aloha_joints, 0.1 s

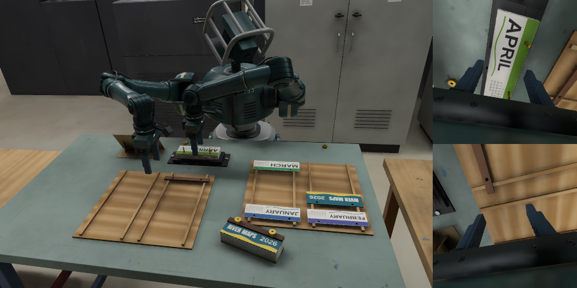R joints 122 44 -109 95 -68 92 -43, 473 -221 95, 1 0 -100, 100 2 1, 70. L joints 126 -6 -102 97 -54 72 4, 297 -114 57, 0 -1 -100, 100 1 0, 70. Torso joints 250. Base. Camera 1318 209 696, -84 -21 -51, -20 98 -7
[2.208, -0.101, -1.783, 1.699, -0.944, 1.253, 0.070, 0.64, 2.124, 0.764, -1.902, 1.650, -1.182, 1.600, -0.759, 0.64, 0.250, 0.000, 0.000, 0.000]

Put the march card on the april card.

[2.231, -0.065, -1.750, 1.684, -0.916, 1.309, 0.042, 0.64, 2.124, 0.763, -1.902, 1.650, -1.182, 1.600, -0.758, 0.64, 0.250, 0.000, 0.000, 0.000]
